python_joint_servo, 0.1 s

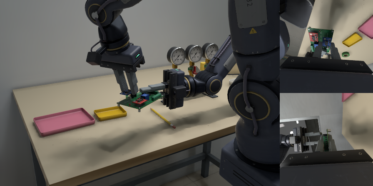R joints -29 71 19 98 -57 -48 90, 342 337 126, 0 100 -1, 0 -1 -100, 11. L joints 24 -2 -16 109 5 63 77, 319 393 157, 17 -30 -94, 87 50 -1, 24. Torso joints 503. Camera -313 653 388, 86 -39 -34, -42 -91 -1
right.servo_j([-0.502, 1.236, 0.333, 1.705, -0.997, -0.836, 1.577])
right.gripper.move(0.011)
left.servo_j([0.413, -0.028, -0.282, 1.908, 0.081, 1.107, 1.340])
left.gripper.move(0.024)
torso.move(0.503)

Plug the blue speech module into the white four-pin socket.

right.servo_j([-0.501, 1.236, 0.334, 1.706, -0.997, -0.837, 1.576])
right.gripper.move(0.000)
left.servo_j([0.413, -0.028, -0.282, 1.912, 0.079, 1.100, 1.337])
left.gripper.move(0.000)
